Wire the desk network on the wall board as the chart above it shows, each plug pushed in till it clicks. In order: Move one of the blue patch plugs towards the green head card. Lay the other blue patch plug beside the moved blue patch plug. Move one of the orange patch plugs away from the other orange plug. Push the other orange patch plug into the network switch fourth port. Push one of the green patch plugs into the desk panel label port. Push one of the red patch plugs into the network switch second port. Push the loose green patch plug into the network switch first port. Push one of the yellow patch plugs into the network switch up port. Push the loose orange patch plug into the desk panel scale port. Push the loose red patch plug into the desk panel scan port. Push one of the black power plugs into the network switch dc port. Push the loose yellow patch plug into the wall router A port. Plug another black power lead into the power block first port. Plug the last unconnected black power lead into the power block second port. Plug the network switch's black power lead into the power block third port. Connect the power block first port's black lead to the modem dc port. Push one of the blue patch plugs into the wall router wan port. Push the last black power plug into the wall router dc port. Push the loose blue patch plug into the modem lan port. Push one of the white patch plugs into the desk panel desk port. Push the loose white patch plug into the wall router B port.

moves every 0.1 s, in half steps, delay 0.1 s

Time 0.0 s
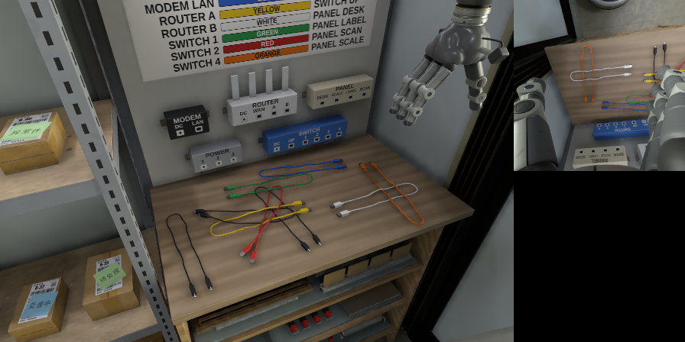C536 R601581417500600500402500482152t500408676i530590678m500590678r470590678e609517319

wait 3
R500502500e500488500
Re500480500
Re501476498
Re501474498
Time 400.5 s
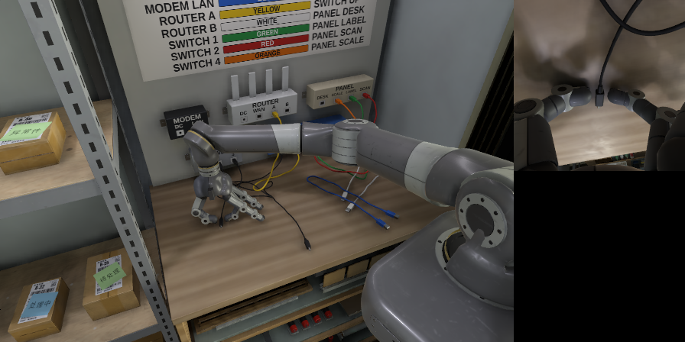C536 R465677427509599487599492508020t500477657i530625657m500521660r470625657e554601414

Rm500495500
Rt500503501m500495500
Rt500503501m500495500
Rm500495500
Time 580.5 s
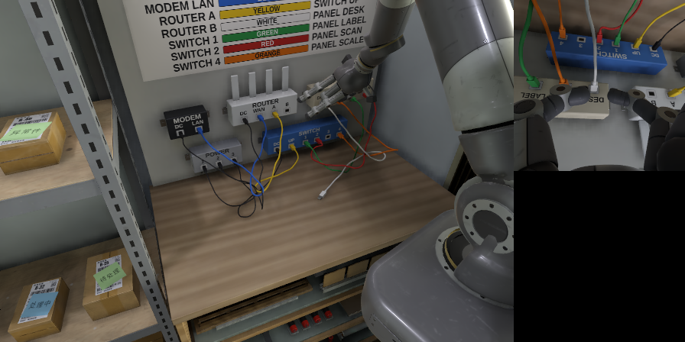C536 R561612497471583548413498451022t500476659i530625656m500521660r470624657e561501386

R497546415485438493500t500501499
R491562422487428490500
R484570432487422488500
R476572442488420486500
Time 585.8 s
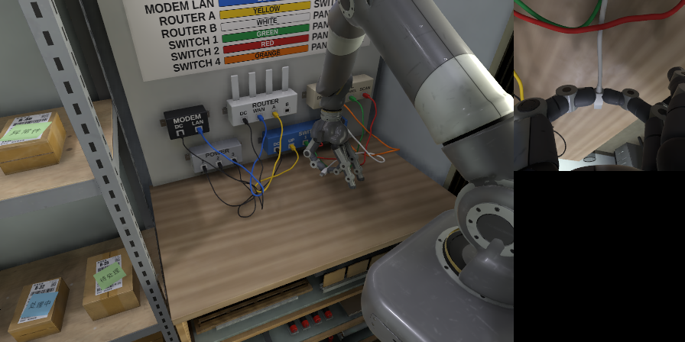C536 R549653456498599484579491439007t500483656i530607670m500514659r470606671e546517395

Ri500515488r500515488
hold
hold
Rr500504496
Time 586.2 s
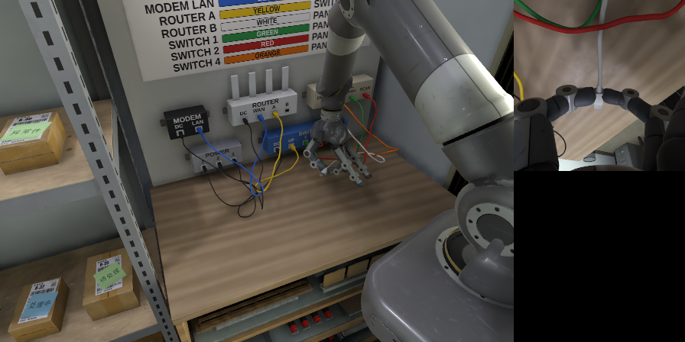C536 R549653456498599484579491439007t500483656i530624658m500514659r470623658e546517395

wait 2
R498494499500510500500
R497488501500524500500
R497480501500540500500
R497474503500552500500
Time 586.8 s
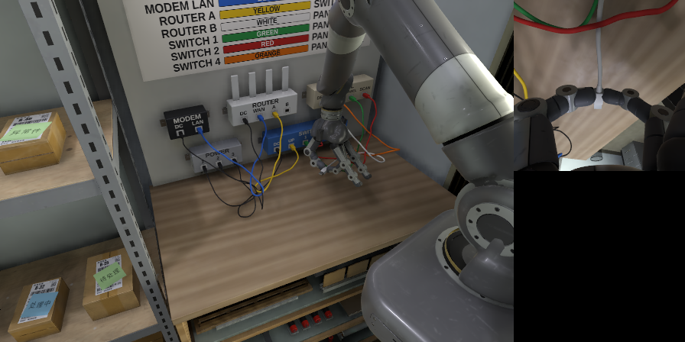C536 R549651456497599484573491433007t500483656i530624658m500514659r470623658e546516394

R497470503500560500500
R497468503500566500500
R496464505500566500500
R494462506500564500500
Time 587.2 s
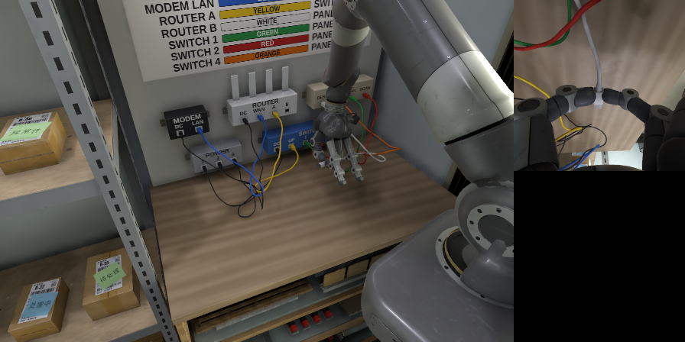C536 R548645457490599487535492407007t500483657i530624658m500513660r470623658e546512391

R490448512499560502500
R486432517501558504500
R482422524501554504500
R477422528503552505500
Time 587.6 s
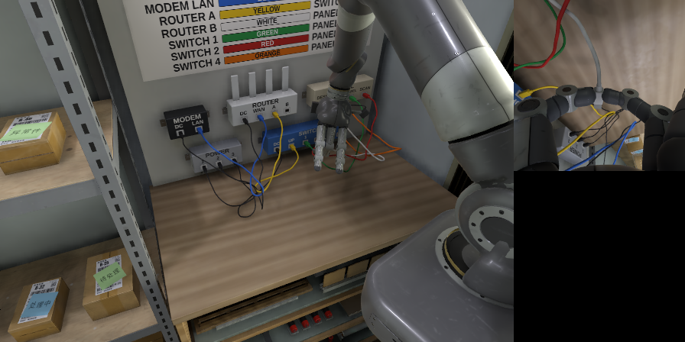C536 R546633459484599494488492401007t500483657i530624658m500513660r470623658e546506385

R470442535504556508500
R469464540504560508500
R467484544506564506500
R465494544508566507500
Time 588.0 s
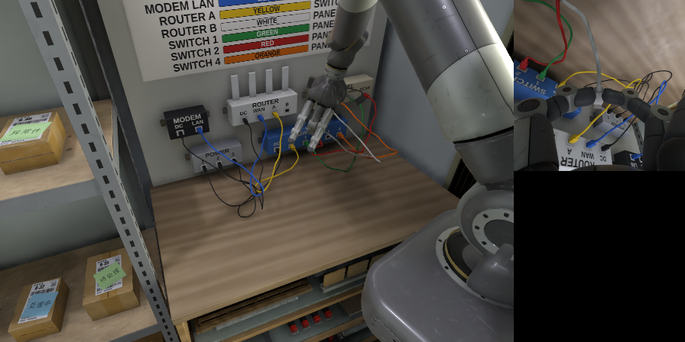C536 R539620467479598505447493416007t500483657i530624658m500513660r470623658e545502379

R466504542509562505500
R469512545508554502500e467520498
R469516551506540502500
R473516554506524502500
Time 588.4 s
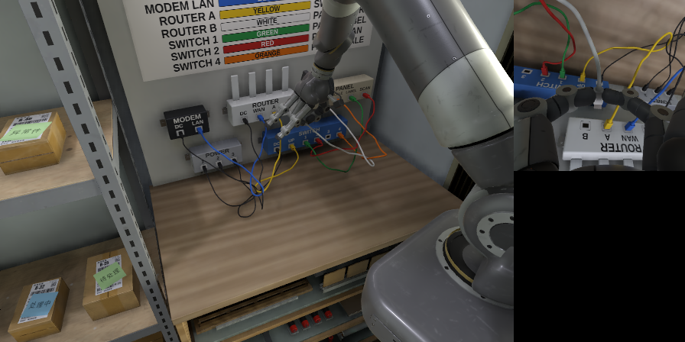C536 R532620477481596520414494449007t500483657i530624658m500513660r470623658e538505378

R476514555504510499500
R479512552
R484508539
R490506524
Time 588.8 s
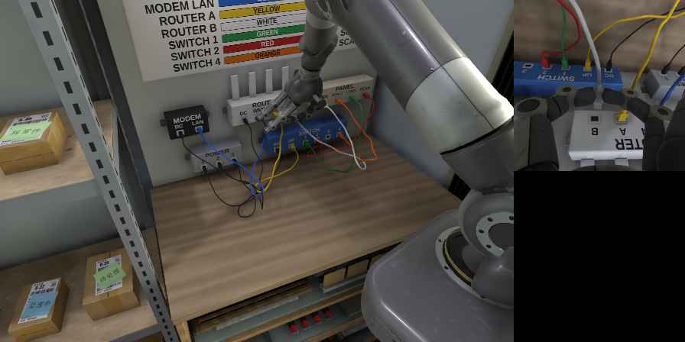C536 R527623490484596524409495459007t500483657i530624658m500513660r470623658e534514384

R496502511
hold
hold
hold
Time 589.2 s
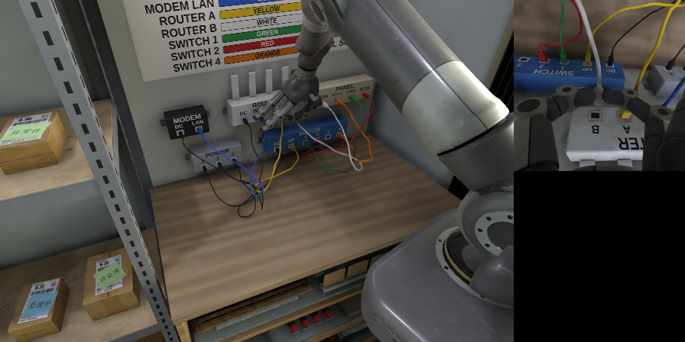C536 R525624493484596525409495459007t500483657i530624658m500513660r470623658e533517386

R498494508498502499500
R497488516494502498500
R497492518
R497498516
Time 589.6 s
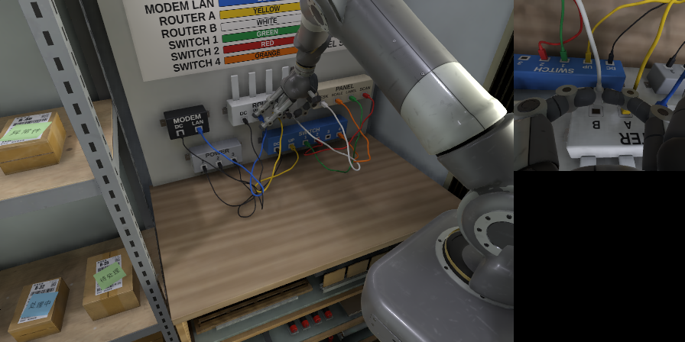C536 R525623495485596523409495460007t500483657i530624658m500513660r470623658e533518388

R496500511
R495500509
R496500507
R498498508502500501500
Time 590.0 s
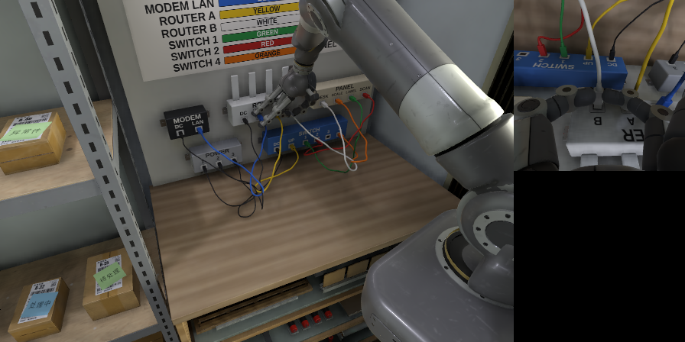C536 R524623498485596522409495460007t500483657i530624658m500513660r470623658e534521390

R496496507511502505500r500507493
R495496509522502511500
R495492509526502512500
R496492507526504512500r500505494
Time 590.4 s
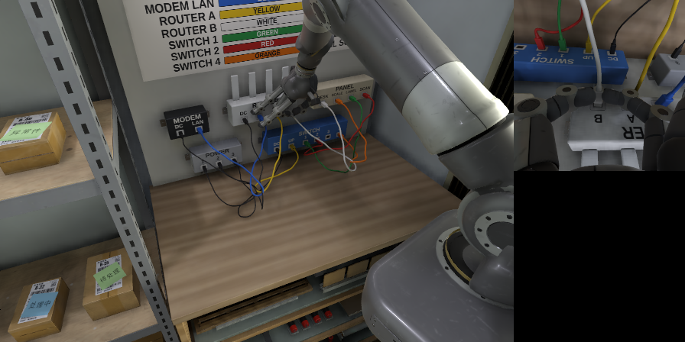C536 R524623499480593532409495459007t500483657i530624658m500513660r470627655e534518388

R496492507527504513500r500502497
R496492507526502510500r500500499
R497494510517502505500
R496498511
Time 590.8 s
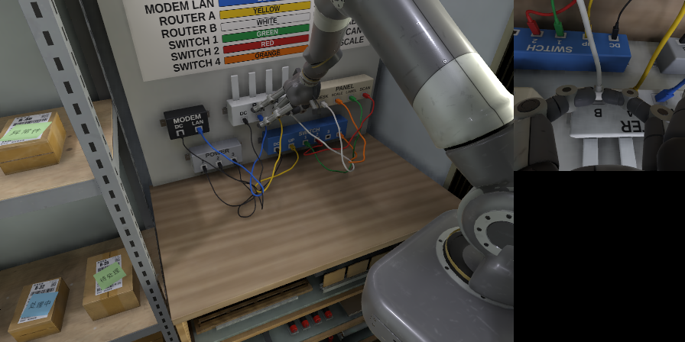C536 R523622499474584548409495460007t500483657i530624657m500513660r470625657e538510384

Rr500505495
Rr500507493
hold
hold
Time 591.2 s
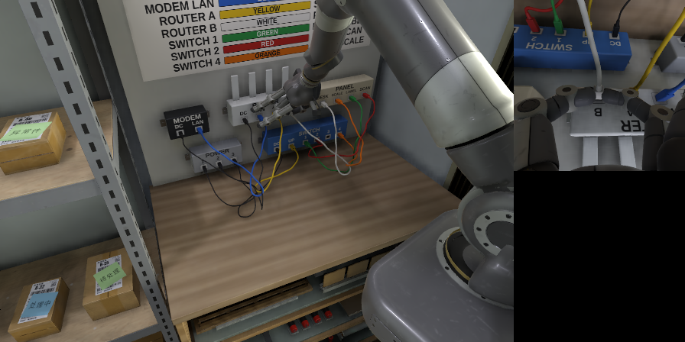C536 R523622500474583549409495460007t500483657i530624657m500513660r470627655e539510384

Rr500503497
Rr500499501
hold
R496498511
R493498517
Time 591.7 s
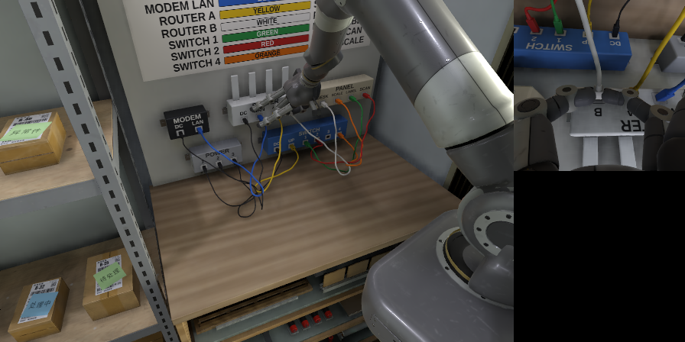C536 R523622500474583549408495460007t500483657i530624657m500513660r470628654e539510384

R492500520
R491500522r500498502
R490500526r500496504
R490500524
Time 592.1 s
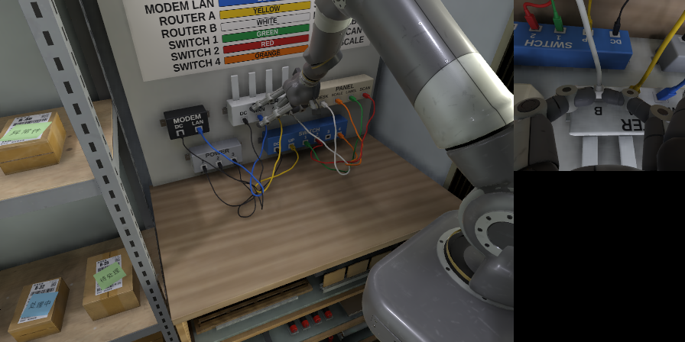C536 R523622501473583549409496458007t500483657i530625657m500513660r470629653e539511384

R491500522r500497503
R490502520r500500499
R493502517r500502498
R496502507
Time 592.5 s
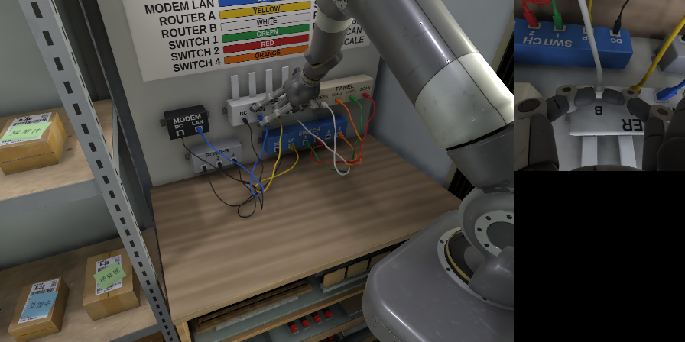C536 R523622501472583549410496457007t500483657i530625657m500513660r470628654e539511385

R499502497
R499502497
Rr500497503
Rr500497503
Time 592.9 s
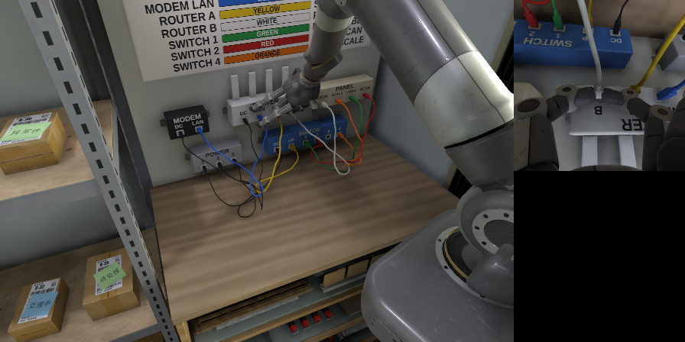C536 R523622501473582550409496458007t500483657i530625657m500513660r470629652e539510384

Rr500498502
Rt500495501i500500499m500498497r500498502
Rt500486501m500517500r500497503
R500500500t500484501i500502498m500520500r500496504
Ri500503497r500496504
Rt500496500i500504496m500504500
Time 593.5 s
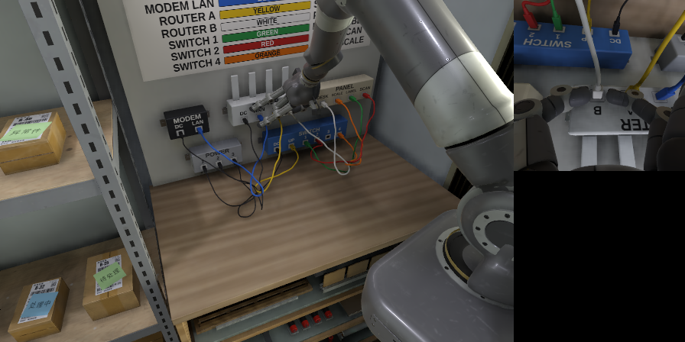C536 R522621501473582550409495458027t500474658i530622659m500524660r470628654e539510384

Rt500501500i500505494
Rt500503500i500504495m500497501
Ri500505494
Ri500505494r500496503
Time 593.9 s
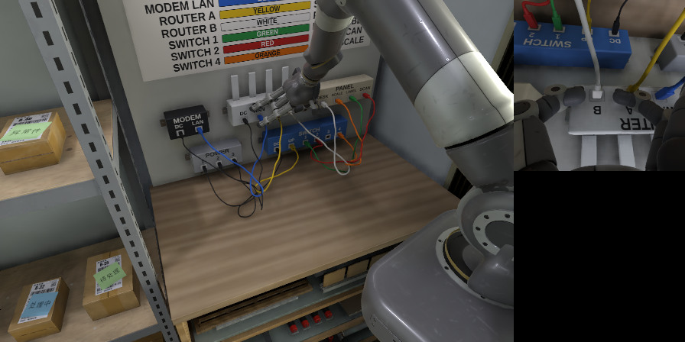C536 R522621501473582550409495458035t500470658i530623659m500528660r470627654e539510384

Ri500505493m500499500
R501500503i500506492m500499500r500494505
R503496499i500507491r500492506
R506490494i500506493
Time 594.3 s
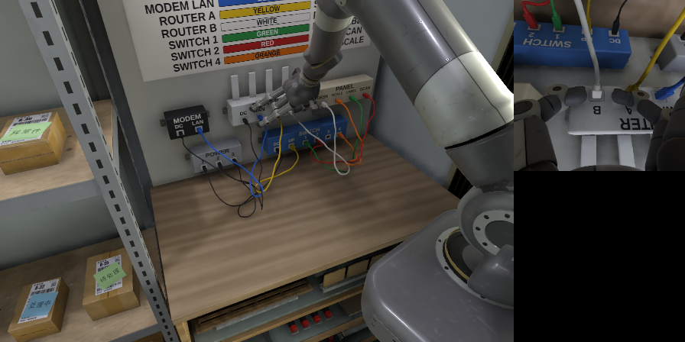C536 R522621501473582550409495458032t500471658i530623658m500527660r470627654e539510384

R511480485i500502498r500494505
R516470469i500500499
R519460452498502499500r500501500
R522456436496500499500i500502498r500504498
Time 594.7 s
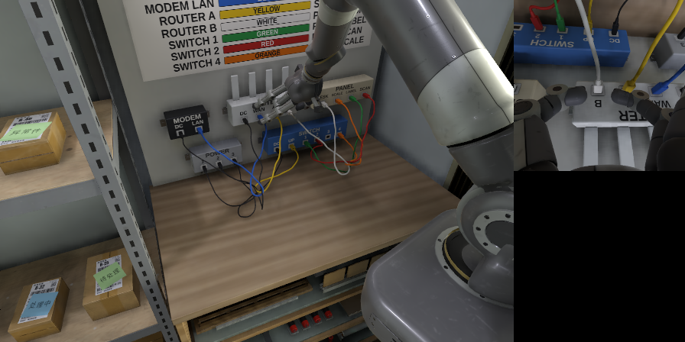C536 R524617497474582550408495460032t500471658i530623658m500526660r470620660e540505380

R528458423492500498500i500503497
R533462414485500493500i500503497r500502498
R535468408480500490500r500501499
R534476404477500487500i500503497
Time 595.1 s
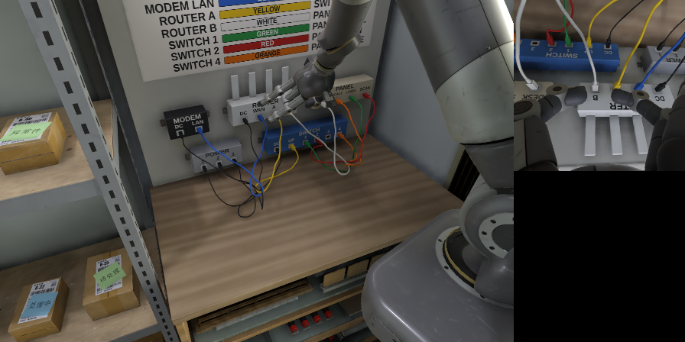C536 R531608480475585546408495460032t500471658i530620661m500526660r470624658e544494366

R534480404473498485500i500503497
R535480402471498485500i500503497e512476449
R537480403472500483500i500506494e517476451
R536480404472500483500
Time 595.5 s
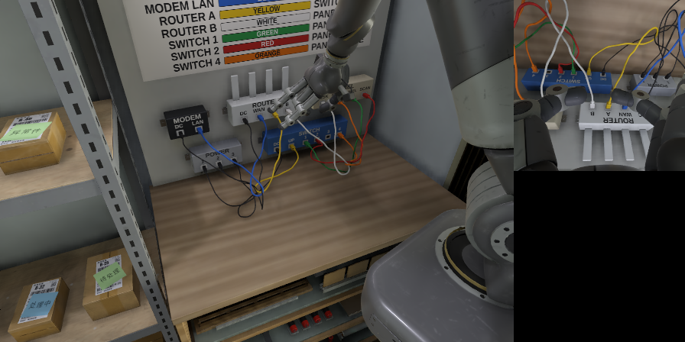C536 R538603458484594530409497460032t500471658i530618663m500526660r470625657e547487353

R531482413473500485500
R526486429477500487500
R518488449484500491500
R510494468489500495500
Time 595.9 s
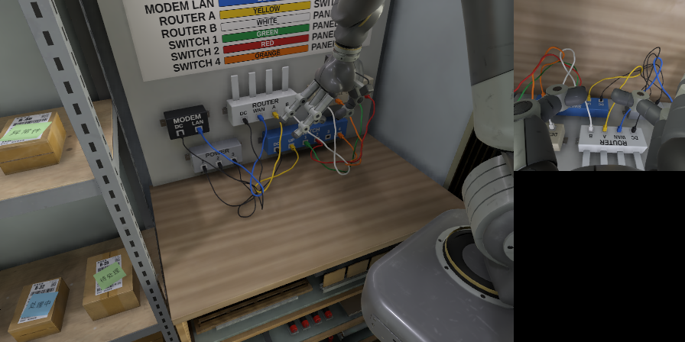C536 R545599439494599513408499460032t500471658i530619662m500526660r470625657e552483343

R507498485
hold
hold
hold
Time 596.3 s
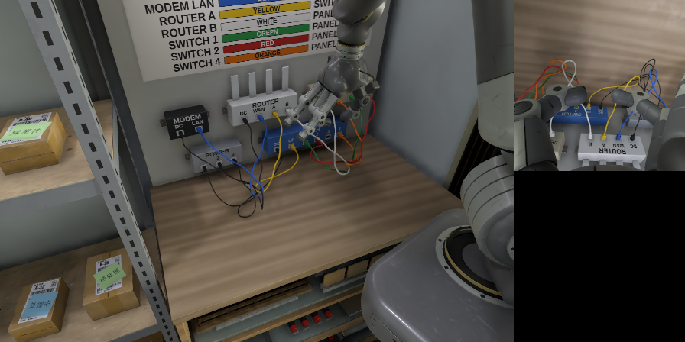C536 R547598435496600508408499460032t500471658i530619662m500526660r470625657e554482342

hold
hold
hold
hold
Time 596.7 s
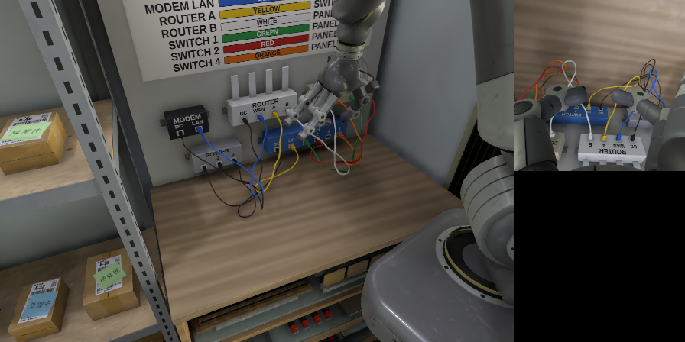C536 R547598435496600508408500460032t500471658i530619662m500526660r470625657e554482342

hold
hold
hold
hold
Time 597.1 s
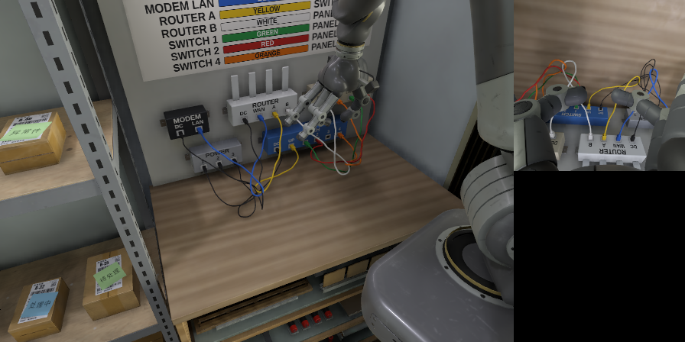C536 R547598435496600508408500460032t500471658i530619662m500526660r470625657e554482342

done
